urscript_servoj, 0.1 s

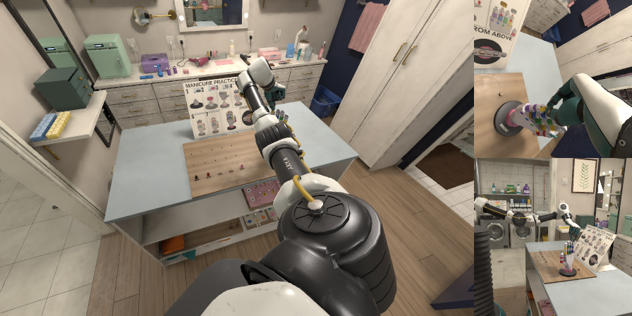R joints 54 44 44 -11 -87 38, 421 -734 238, -28 -7 -96, 20 -98 1, 0, tips 16 40 124, 17 52 125, 7 45 63, -10 43 56, -22 42 51. Torso joints 375. Base. Head -48 46. Camera 55 -65 677, 45 -51 -73, -74 -67 1
servoj([0.9397, 0.7753, 0.7713, -0.1968, -1.5150, 0.6668])
rq_move(255)
set_thumb([0.016, 0.040, 0.124])
set_index([0.017, 0.052, 0.125])
set_middle([0.007, 0.045, 0.063])
set_ring([-0.010, 0.043, 0.056])
set_little([-0.022, 0.042, 0.051])
set_torso([0.375])
set_base([0.000, 0.000, 0.0000])
set_head([-0.8358, 0.7992])

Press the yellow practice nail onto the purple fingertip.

servoj([0.9433, 0.7735, 0.7610, -0.1981, -1.5095, 0.6668])
set_thumb([0.018, 0.050, 0.121])
set_index([0.019, 0.041, 0.121])
set_little([-0.021, 0.041, 0.051])
set_head([-0.8331, 0.7992])
